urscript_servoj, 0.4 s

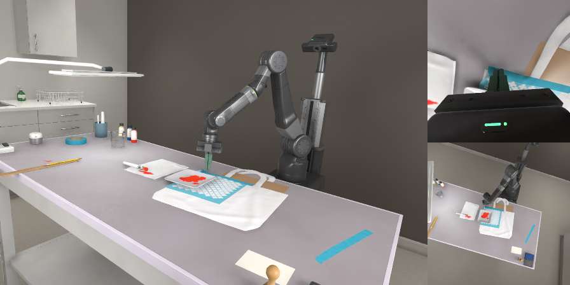R joints 29 34 95 4 49 -59, 434 -265 30, 7 3 -100, -46 89 0, 2. Torso joints 453. Camera 1458 490 450, -79 -57 -23, -59 80 7
servoj([0.5035, 0.5851, 1.6521, 0.0776, 0.8626, -1.0313])
rq_move(251)
set_torso([0.453])

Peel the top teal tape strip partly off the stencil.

servoj([0.5004, 0.5850, 1.6543, 0.0706, 0.8650, -1.0582])
rq_move(255)
